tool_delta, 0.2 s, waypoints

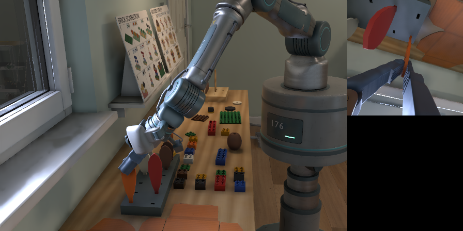R -141 435 901, -64 76 11, -17 0 -99, 5. Base. Camera 569, -1 31 95, 100 4 0

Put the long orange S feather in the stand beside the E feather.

R488500486500500500495
